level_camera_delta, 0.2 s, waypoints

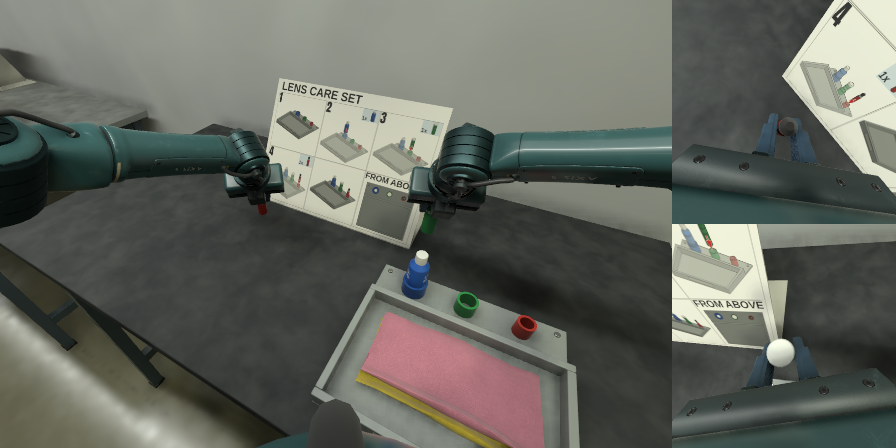R 184 362 466, 11 82 57, 98 1 -20, 27. L -173 422 581, -12 82 56, 98 1 20, 18. Base. Head 0 41. Camera 497, 0 66 75, 100 0 0

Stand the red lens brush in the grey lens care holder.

R500500500500500500474 L484469472500500500482 B500500500
